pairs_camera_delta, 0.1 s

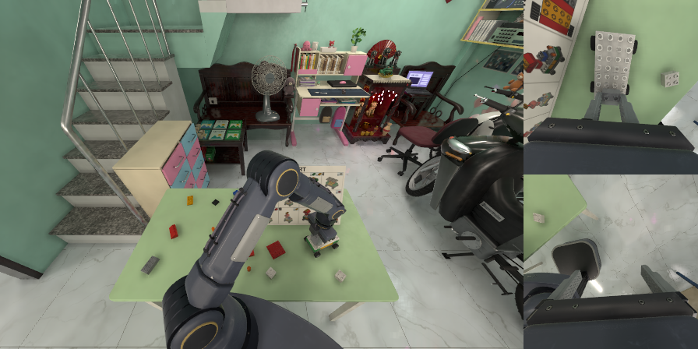R 504 383 306, 0 73 68, 87 34 -36, 110. L 231 271 738, 0 74 67, 38 62 -68, 31. Base. Camera 1504, 0 -74 -68

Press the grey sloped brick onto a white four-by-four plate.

R: position x=+0 y=+0 z=+0 rotation rx=+0.0 ry=+0.1 rz=-0.1 | L: position x=-2 y=+0 z=+1 grip=-11 | base forward=+0 left=+0 turn_left=+0.0
